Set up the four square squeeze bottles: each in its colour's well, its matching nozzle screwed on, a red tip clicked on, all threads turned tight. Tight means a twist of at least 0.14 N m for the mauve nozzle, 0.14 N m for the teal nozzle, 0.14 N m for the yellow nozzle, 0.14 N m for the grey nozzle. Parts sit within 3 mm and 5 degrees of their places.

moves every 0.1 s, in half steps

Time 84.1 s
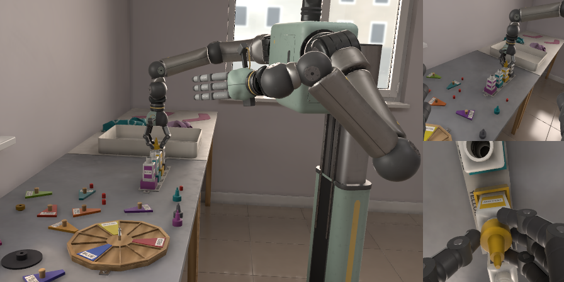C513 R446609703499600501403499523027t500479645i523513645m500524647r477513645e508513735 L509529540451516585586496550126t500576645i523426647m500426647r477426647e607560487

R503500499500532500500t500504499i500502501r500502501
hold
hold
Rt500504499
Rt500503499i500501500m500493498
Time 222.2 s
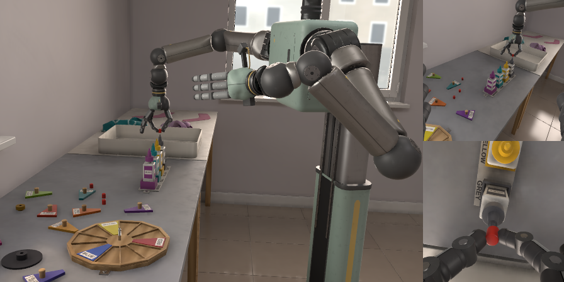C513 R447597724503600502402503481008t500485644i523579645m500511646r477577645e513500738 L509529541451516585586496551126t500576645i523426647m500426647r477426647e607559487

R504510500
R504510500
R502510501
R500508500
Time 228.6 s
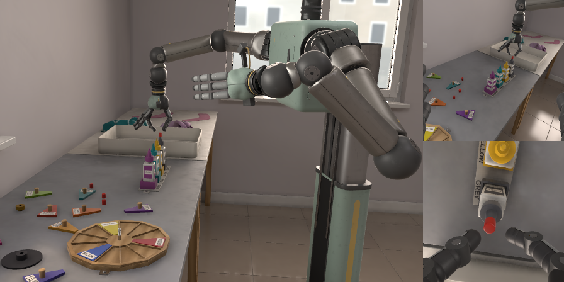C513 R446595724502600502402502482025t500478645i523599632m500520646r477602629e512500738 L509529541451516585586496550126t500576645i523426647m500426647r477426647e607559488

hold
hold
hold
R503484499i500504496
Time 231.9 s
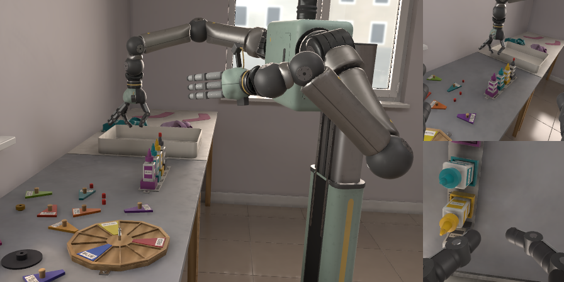C513 R424585692501600503402502482025t500478645i523600632m500520646r477602629e487492720 L504529544450516585586496551126t500576645i523426647m500426647r477426647e602559491

B536462500
B538460500
B537461499
B532467500
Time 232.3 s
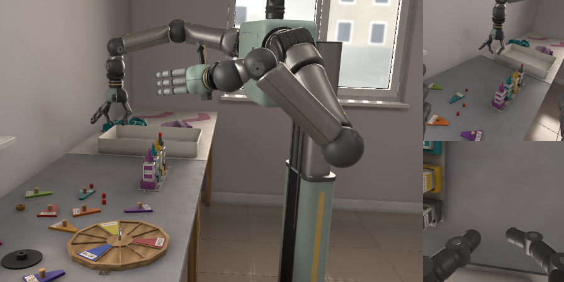C513 R402587707502600502402503482025t500478645i523600632m500520646r477602629e468492734 L481529560451517586586496550126t500576645i523426647m500426647r477426647e583559505

B524476500
B514486500
hold
hold
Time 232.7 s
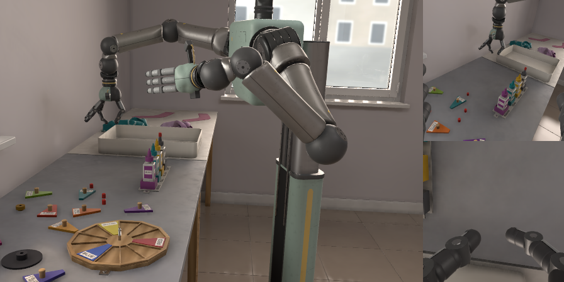C513 R397586711502600502402502482025t500478645i523600632m500520646r477602629e460491740 L476529564451516586586496550126t500576645i523426647m500426647r477426647e575559511

hold
hold
hold
hold
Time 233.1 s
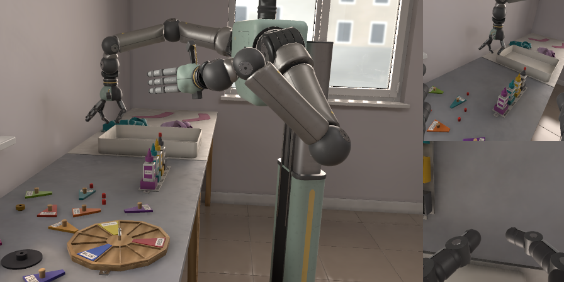C513 R397586711502600502402502482025t500478645i523600632m500520646r477602629e460492739 L477529563451516586586496550126t500576645i523426647m500426647r477426647e575559510

hold
hold
hold
hold
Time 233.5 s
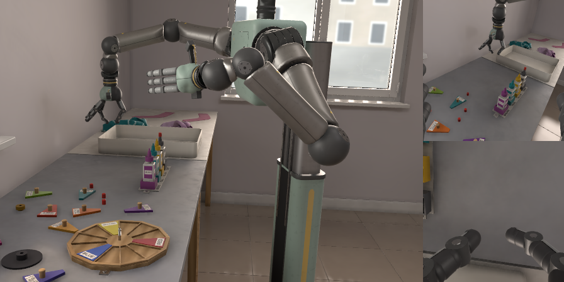C513 R398586711502600502402502482025t500478645i523600632m500520646r477602629e460492739 L477529564451516586586496550126t500576645i523426647m500426647r477426647e575559511

R500510484
R497526464
R492546439
R488560416499498502500
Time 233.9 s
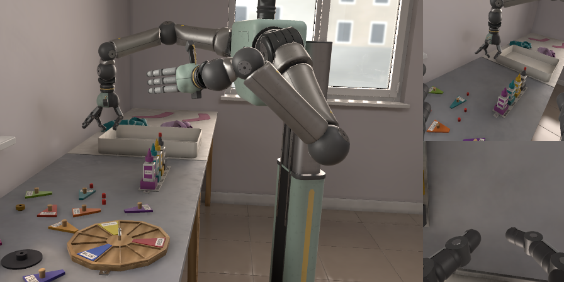C513 R396594701502600502402502482025t500478645i523600632m500520646r477602629e456495734 L477529564451516585586496550126t500576645i523426647m500426647r477426647e575559511

R489566406
R489566406
R489566407498500504500e472540421
R489568407e478542415
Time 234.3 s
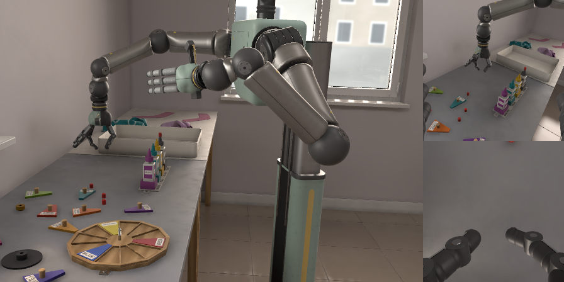C513 R392609679501600502402501481025t500478645i523600632m500520646r477602629e448504718 L477529563451516586586496550126t500576645i523426647m500426647r477426647e575559511

R489568407498498504500e479546409
R489566407
R490560417
R491550432
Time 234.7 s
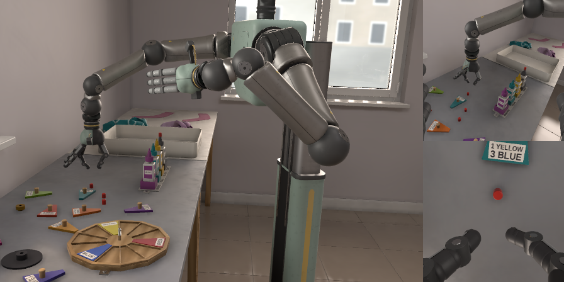C513 R389623660500600501402501480025t500478645i523600632m500520646r477602629e445514698 L477529563451516586586496550126t500576645i523426647m500426647r477426647e575559511

R493534453498498504500
R498518474
R500508491499500502500
hold
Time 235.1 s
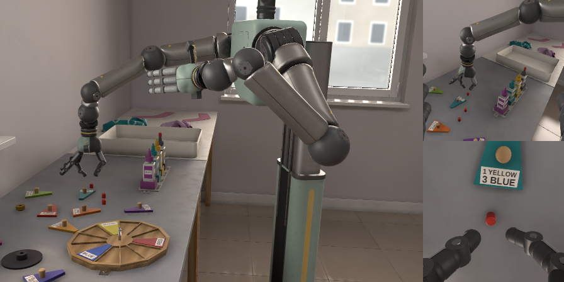C513 R388628654499600501402499480025t500478645i523600632m500520646r477602629e445520689 L477529563451516586586496550126t500576645i523426647m500426647r477426647e575559511

R502498501
hold
R502500501
R504514505
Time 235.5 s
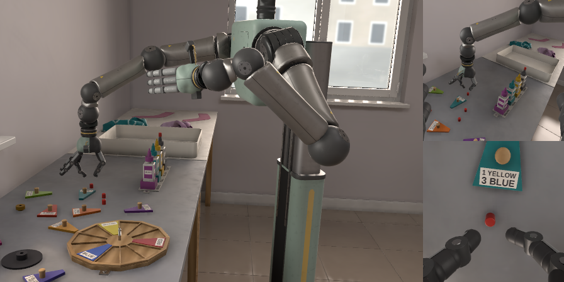C513 R388628654499600500402499480025t500478645i523600632m500520646r477602629e445520689 L477529563451516586586496550126t500576645i523426647m500426647r477426647e575559511

R508530507
R506540506
R503540504
R501530503
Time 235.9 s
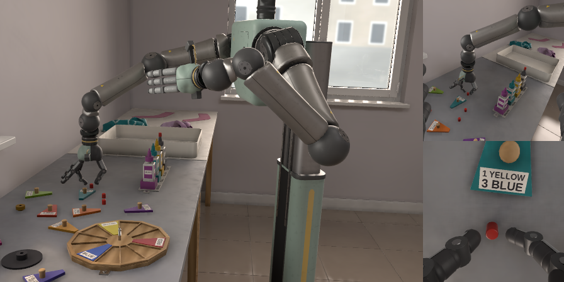C513 R389636655499600500402499480025t500478645i523600632m500520646r477602629e446526686 L477529563451516586586496550126t500576645i523426647m500426647r477426647e575559511

R503516504
R503506504
R504500502
hold
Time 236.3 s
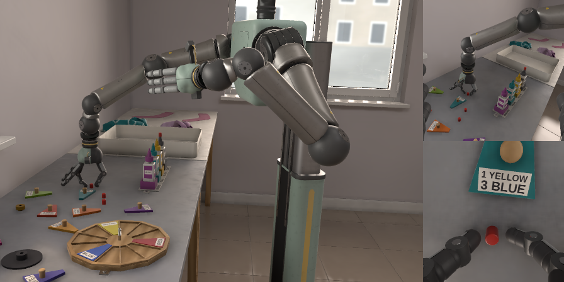C513 R389638655499600500402499480025t500478645i523600632m500520646r477602629e447528684 L477529563451516586586496550126t500576645i523426647m500426647r477426647e575559511

hold
R503498504500502500500t500502500i500503497m500499500
Rt500505500m500495500
hold
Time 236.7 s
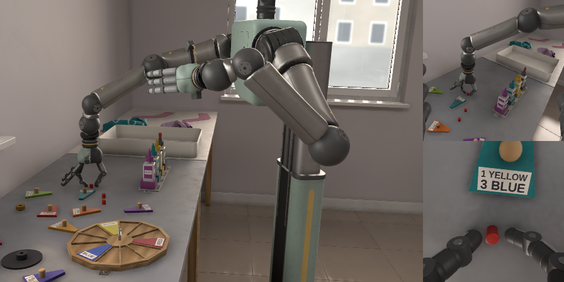C513 R389638655499600501402499481020t500480645i523599632m500518646r477602629e447528685 L477529563451516586586496550126t500576645i523426647m500426647r477426647e575559511

Rt500505500i500503497m500495500
R503498504499502502500t500505500m500495500
Rt500501500m500498500
Rt500505498i500502498m500492497r500498502
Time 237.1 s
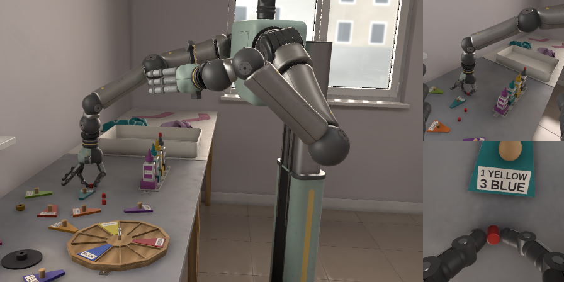C513 R389638655499600500402499482012t500484645i523599633m500514647r477602629e447528686 L477529563451516586586496550126t500576645i523426647m500426647r477426647e575559511

R502496501t500510496i500499500m500485494r500495504
R504480502t500513495i500496503m500482492r500494505
R505458503i500495504r500494505
R510428510500498500500t500512495i500496503r500494505e488444543
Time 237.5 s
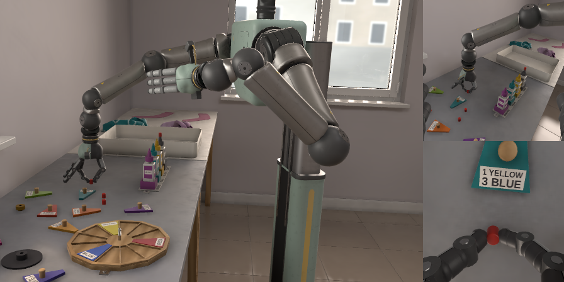C513 R389632655498600500402499481008t500486644i523592638m500512646r477596634e446524689 L477529563451516586586496550126t500576645i523426647m500426647r477426647e575559511

R520406518499494497500i500498502m500483493r500493505e488426557
R536398531499492497500i500498501r500493505
R552406542501490498500i500498501r500493504
R563416552500488500500r500493504
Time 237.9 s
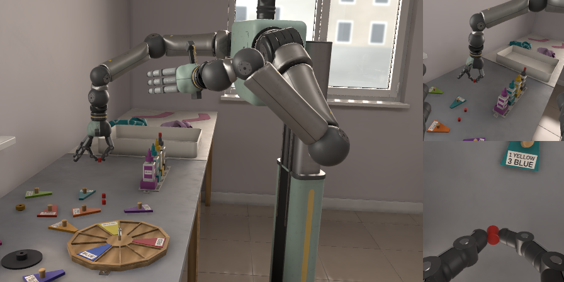C513 R396613661499600500403499476008t500486644i523587641m500512646r477589639e445508707 L477529563451516586586496550126t500576645i523426647m500426647r477426647e575559511

R571424559498488499500m500483492r500493504
R575432563499486497500i500503498r500493504e531454590
R577438564501486498500r500493503e538454586
R579442565501486498500
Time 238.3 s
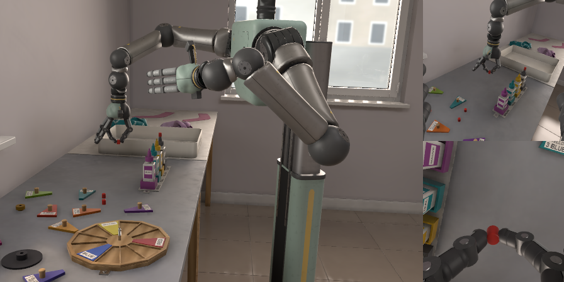C513 R414596675497600500406498465008t500486644i523585643m500512646r477580644e453497729 L477529564451516586586496550126t500576645i523426647m500426647r477426647e575559511

R582446567500486496500
R582450567499486497500e557476580
R583456570501488498500e563468577
R585466571501488498500e568478573
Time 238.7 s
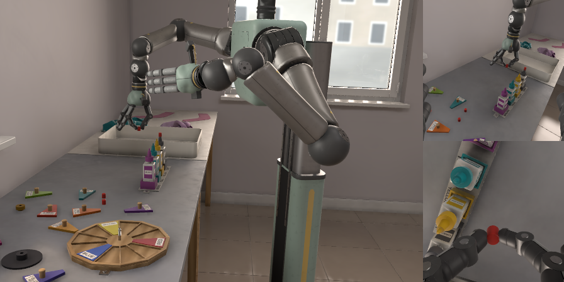C513 R432586690498600500410498456008t500486644i523585642m500512646r477578644e467491748 L477529564451516586586496550126t500576645i523426647m500426647r477426647e575559511

R581478564499488497500
R567494552499492497500
R549508540501494498500
R530520528
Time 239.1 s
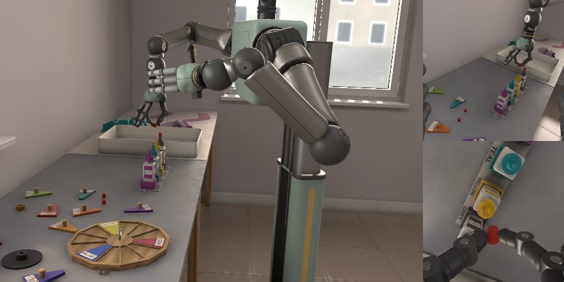C513 R444585700498600500413498450008t500486644i523585642m500512646r477578644e480493761 L477529564451516586586496550126t500576645i523426647m500426647r477426647e575559511

R521528516501498498500
R513534509501498498500
R509536505500496500500
R505530503
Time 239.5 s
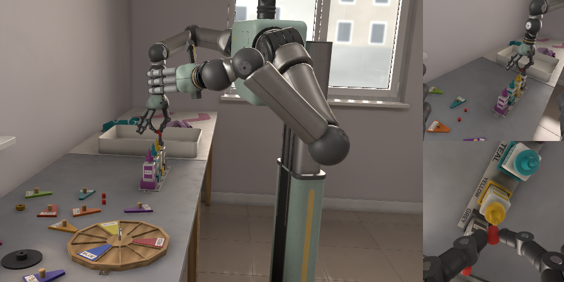C513 R447593703499600500415499448008t500486644i523585642m500512646r477578644e482497762 L477529564451516586586496550126t500576645i523426647m500426647r477426647e575559510

R504520502
R502510501
hold
hold
hold
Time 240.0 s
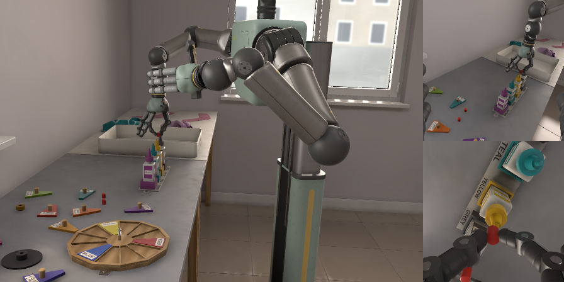C513 R447596703499600500414499448008t500486644i523586642m500512646r477578644e482498762 L477529564451516586586496550126t500576645i523426647m500426647r477426647e575559511

R499498502502500501500
R495500502
R493502501503500499500
R495504502
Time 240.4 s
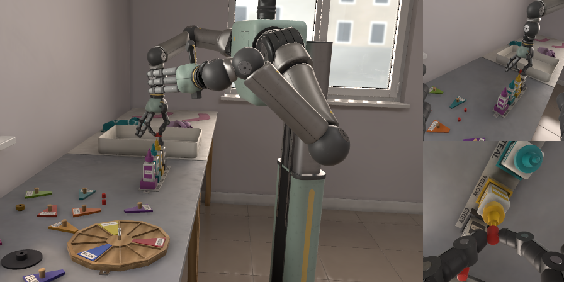C513 R446596703499600502415500448008t500486644i523586642m500512646r477578644e480497761 L477529564451516586586496550126t500576645i523426647m500426647r477426647e575559511

R499506502
R502508501
R504508502
R504508502
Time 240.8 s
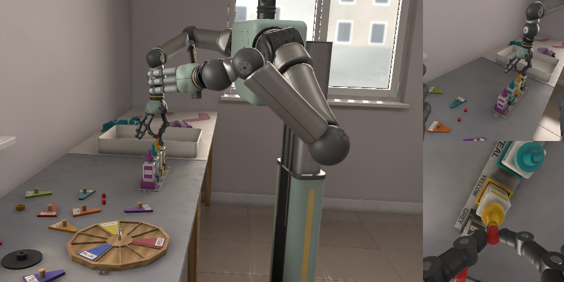C513 R445598704499600502414500448008t500486644i523586642m500512646r477578644e480498761 L477529564451516586586496550126t500576645i523426647m500426647r477426647e575559511

R503508499
R501508498
R500506500
R502506501
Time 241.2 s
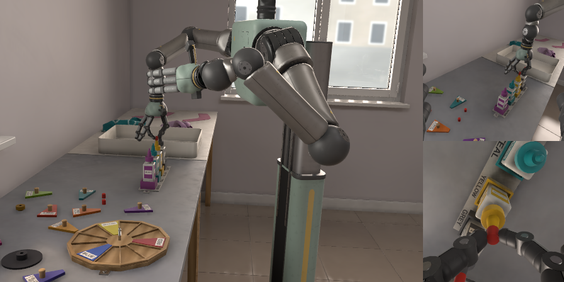C513 R445600703499600502414500448008t500486644i523586642m500512646r477578644e479499760 L477529564451516586586496550126t500576645i523426647m500426647r477426647e575559511

R504506500
R504504502
R502502501
R502500501
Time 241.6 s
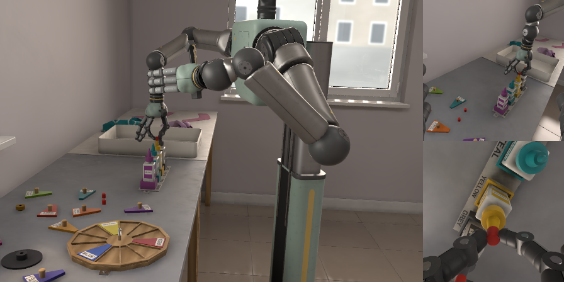C513 R445600703499600502415500448008t500486644i523586642m500512646r477578644e479499760 L477529564451516586586496550126t500576645i523426647m500426647r477426647e575559511

hold
hold
R502500501
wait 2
Ri500503498m500484493r500499501
Rt500505498i500501499m500492497
Rt500499500i500501500m500499500r500500499
Rm500501500r500500499
Rt500499500i500501499
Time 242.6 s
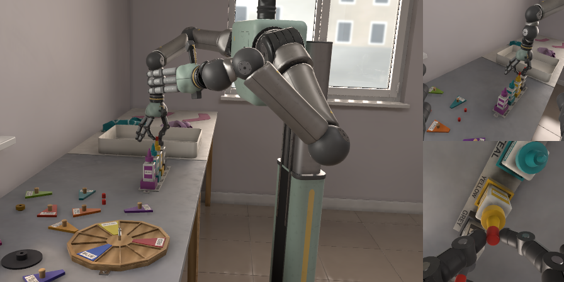C513 R445600703499600502414500448011t500484644i523585642m500513646r477577644e479499760 L477529564451516586586496550126t500576645i523426647m500426647r477426647e575559511

R502498501m500501500r500501500
R502496501t500498500m500502500r500502500
R502490501t500496500i500499501m500504500
R502486501
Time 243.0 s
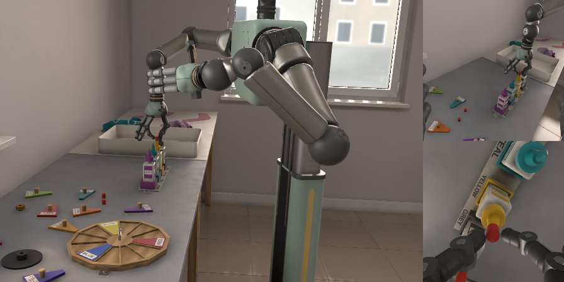C513 R445599703499600502414500448016t500482645i523586642m500516646r477580644e479499761 L477529564451516586586496550126t500576645i523426647m500426647r477426647e575559511

R503482499t500498500i500507496r500509495
R503480499t500499500i500512492r500515491
R503486499i500510493m500501500r500516490
Ri500506496r500514490
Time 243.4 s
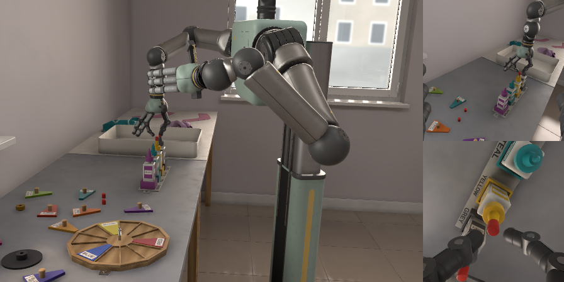C513 R446596703499600502415500448020t500481645i523595636m500518646r477594636e480498761 L477529564451516586586496550126t500576645i523426647m500426647r477426647e575559511

R500498500i500506495r500510493
Rt500499500i500506495
Ri500506494r500503497
Rr500501499
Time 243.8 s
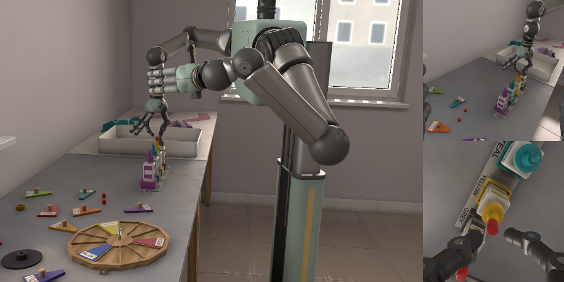C513 R445596703499600502414500448020t500480645i523601631m500518646r477601630e480498761 L477529564451516586586496550126t500576645i523426647m500426647r477426647e575559511

Rt500503500m500497500
Rt500504500m500495500
hold
Rt500504500m500495500
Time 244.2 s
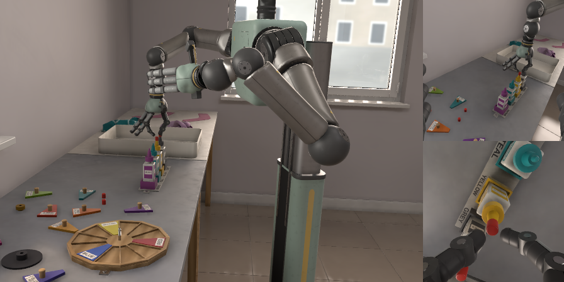C513 R445596703499600502414500448013t500483645i523598633m500514646r477600631e480498761 L477529564451516586586496550126t500576645i523426647m500426647r477426647e575559511

Rt500504500m500495500
R502498501499502502500t500504500m500495500
R502500501t500504500m500495500
R502502501t500504500m500495500
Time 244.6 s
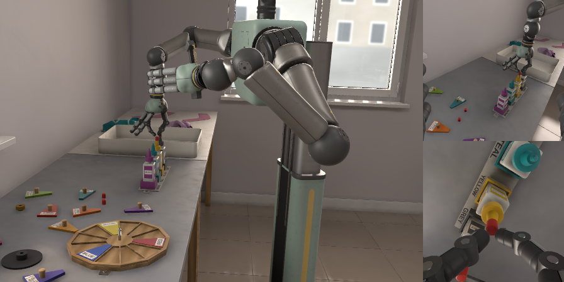C513 R445596703499600501414500449004t500487645i523598633m500509647r477600631e480498761 L477529564451516586586496550126t500576645i523426647m500426647r477426647e575559511

R502506501t500504500m500495500
R503508499t500504500
R503506499t500504500
R504508502t500504500
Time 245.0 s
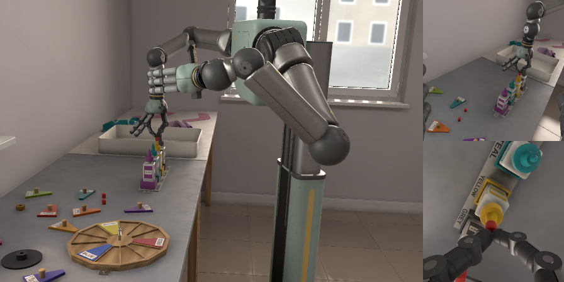C513 R445597703498600501414499449000t500490645i523598633m500506647r477600631e480498761 L477529563451516586586496550126t500576645i523426647m500426647r477426647e575559511

R504512502t500507497i500504496m500489495r500502498
R505516503501500498500t500521488i500502499m500467479r500499501
R504520502t500533476i500499501m500453458r500496503
R504522502t500536473i500496503m500450451r500494505
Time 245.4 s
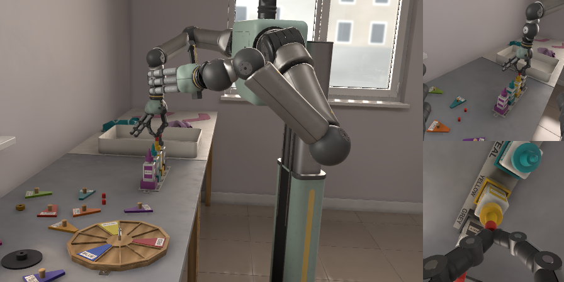C513 R445597703498600502414500449000t500492644i523598633m500505646r477599633e479498761 L477529563451516586586496550126t500576645i523426647m500426647r477426647e575559511

R501500503500500500500i500493505r500493505
R503500504i500493505r500494505
Rt500535473i500493505r500494504
Ri500493504r500494504
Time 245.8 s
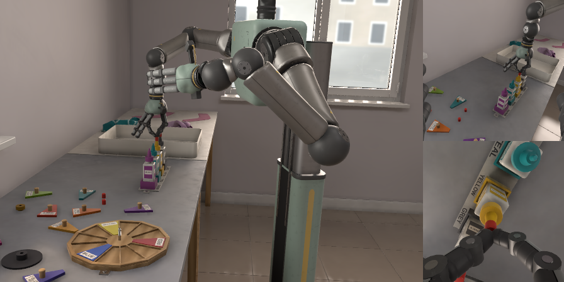C513 R445597703499600502414500449000t500492644i523591638m500505646r477591638e480498761 L477529564451516586586496550126t500576645i523426647m500426647r477426647e575559510

hold
Ri500496502r500495503
R504502502i500496502
R505496503t500528481i500501500m500458464r500501499
R505488503t500509494i500510494m500483488r500510493
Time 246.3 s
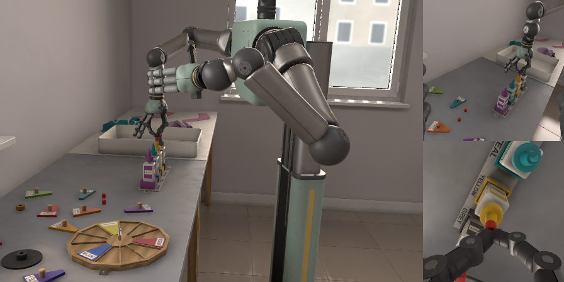C513 R445597703499600502414500449000t500492644i523584642m500505646r477585642e480498761 L477529564451516586586496550126t500576645i523426647m500426647r477426647e575559510

R504486500t500490500i500516489m500510499r500512492
Rt500486501i500515489m500517501r500512491
Rt500486502i500510492r500510492
Rt500491501m500511502r500505496
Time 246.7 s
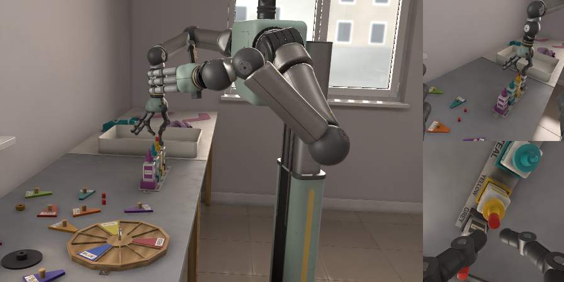C513 R446595703498600502414500449017t500482644i523601631m500517646r477598633e480498761 L477529564451516586586496550126t500576645i523426647m500426647r477426647e575559511

hold
Rm500501500r500502498
hold
Rr500501499
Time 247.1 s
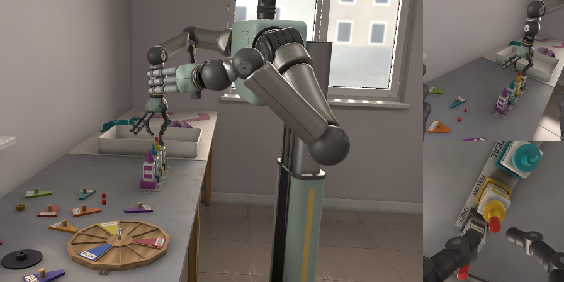C513 R445595703499600502414500449025t500478645i523603629m500520647r477602630e480498761 L477529564451516586586496550126t500576645i523426647m500426647r477426647e575559511

hold
hold
hold
hold
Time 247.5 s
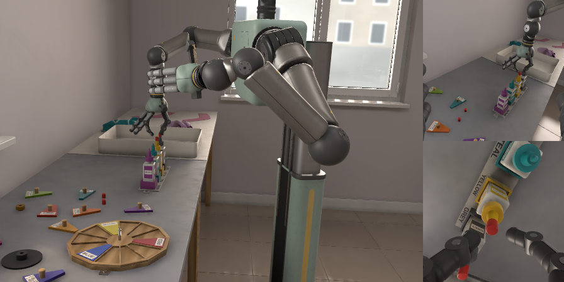C513 R446595703499600502414500449025t500478645i523603629m500520647r477602629e480498761 L477529564451516586586496550126t500576645i523426647m500426647r477426647e575559511

hold
hold
hold
hold
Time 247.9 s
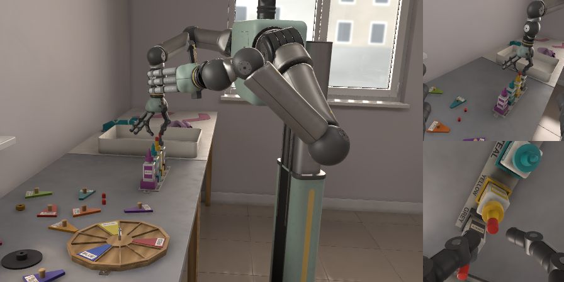C513 R446595703499600502414500449025t500478645i523603629m500520647r477602629e480498761 L477529564451516586586496550126t500576645i523426647m500426647r477426647e575559511

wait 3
R502484501500496500500
R501468498500492500500
R498462492500488500500
R494462486500484500500
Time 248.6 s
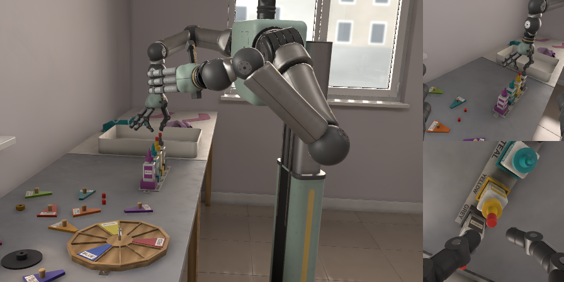C513 R445590702498600502417500444025t500478645i523603629m500520647r477602629e481496761 L477529564451516586586496550126t500576645i523426647m500426647r477426647e575559511

R490472481501482498500
R487484473501480498500
R480496457500472500500
R471508439498460499500e444482445
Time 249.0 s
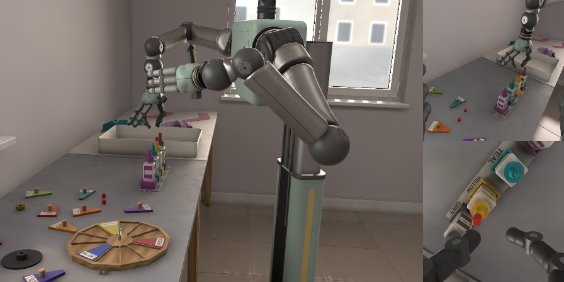C513 R442586696499600502428501431025t500478645i523603629m500520647r477602629e474493756 L477529564451516586586496550126t500576645i523426647m500426647r477426647e575559511

R461524420498444499500
R455540407500428500500
R454552405500420500500
R455556407497416501500e437514398
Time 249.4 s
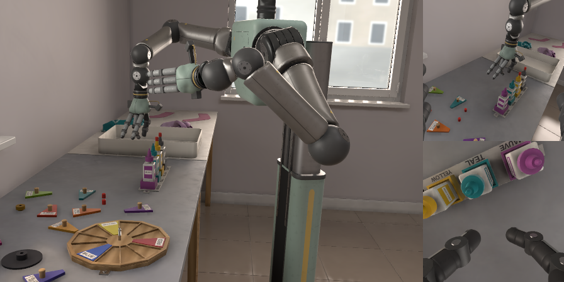C513 R432595676500600502471502404025t500478645i523603629m500520647r477602629e458493737 L477529563451516585586496550126t500576645i523426647m500426647r477426647e575559511

R455560410497412501500
R456562413497412501500
R459564412497414501500
R456564413497416501500e469526388
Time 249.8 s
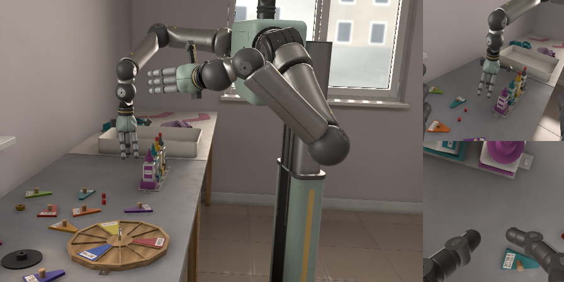C513 R421609656500600501537501407025t500478645i523603629m500520647r477602629e447499714 L477529563451516586586496550126t500576645i523426647m500426647r477426647e575559511

R456562413499422502500
R456560413499428502500
R460556422497440501500
R465548434497452501500e507552415
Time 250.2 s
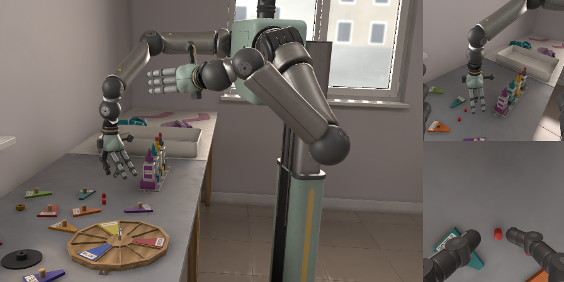C513 R411623636500600500579500439025t500478645i523603629m500520647r477602629e444506688 L477529563451516586586496550126t500576645i523426647m500426647r477426647e575559511

R476532455499470502500e508544439
R486518475499484502500
R496506491499492502500
hold
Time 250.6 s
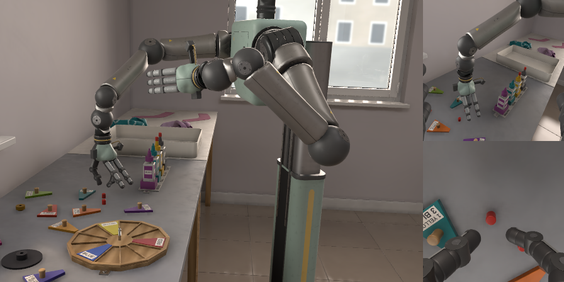C513 R408628629500600500588500453025t500478645i523603629m500520647r477602629e445513679 L477529563451516586586496550126t500576645i523426647m500426647r477426647e575559511

R501498503
hold
R501502503
R500514504
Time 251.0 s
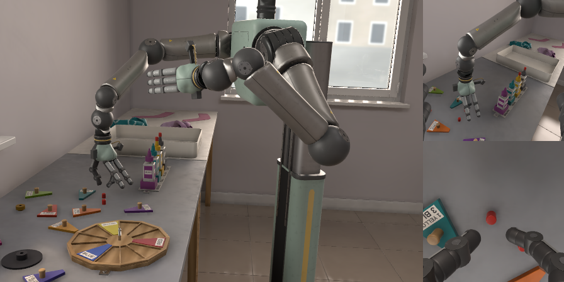C513 R408628629500600500588500453025t500478645i523603629m500520647r477602629e445513679 L477529563451516586586496550126t500576645i523426647m500426647r477426647e575559511

R497530505499502502500e505538496
R498538504e507546492
R500540504
R501528503
